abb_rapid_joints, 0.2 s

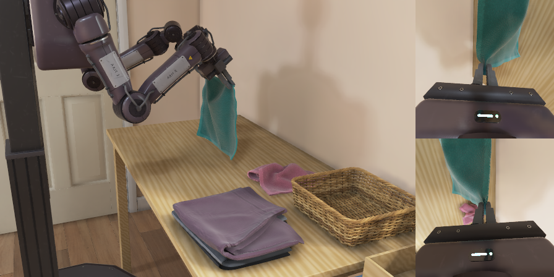R joints 20 3 -10 109 -60 -90 -21, 576 -116 309, 62 0 -79, 79 0 62, 5. L joints 17 11 -25 113 6 -89 -69, 575 118 309, 61 1 -79, -79 0 -61, 7. Torso joints 853. Base. Camera -92 -1454 623, 38 87 -33, 92 -40 1
T_ROB_R: MoveAbsJ [19.9,2.8,-9.7,108.9,-59.5,-90.4,-20.5], vmax, fine, tool0;
T_ROB_R: g_MoveTo 4.9;
T_ROB_L: MoveAbsJ [16.7,10.6,-24.8,113.0,6.2,-89.4,-69.3], vmax, fine, tool0;
T_ROB_L: g_MoveTo 7.3;
Set_torso [853.3];
Set_base [0.0,0.0,0.0];

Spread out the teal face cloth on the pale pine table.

T_ROB_R: MoveAbsJ [19.9,2.9,-9.8,109.0,-59.5,-90.3,-20.4], vmax, fine, tool0;
T_ROB_R: g_MoveTo 2.7;
T_ROB_L: g_MoveTo 5.2;
